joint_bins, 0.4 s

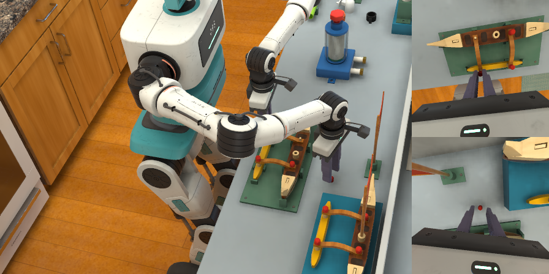R joints 96 31 -112 89 -84 71 -106, 501 -160 38, 0 0 -100, -31 -95 0, 36. L joints 90 2 -95 108 -92 85 -75, 296 -63 84, 0 0 -100, -3 -100 0, 13. Torso joints 365. Base. Camera 661 -1246 1368, -30 62 -72, 95 30 -14

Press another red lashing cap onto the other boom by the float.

128 128 128 128 128 128 128 71 125 127 123 129 122 124 130 0 128 128 128 128
